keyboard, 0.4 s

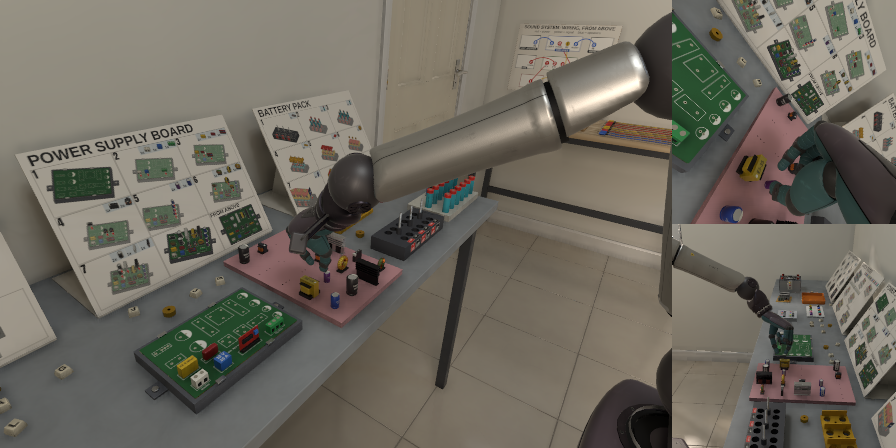R -29 389 616, 18 95 27, -77 -3 63, 5, tips 15 32 124, 16 62 125, 7 42 72, -10 40 66, -21 39 59. Base. Camera 1251, 1 45 89, 100 -2 0

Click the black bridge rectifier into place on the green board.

> d49 f6 w74 i8 q1 l7 middle -1 0 2
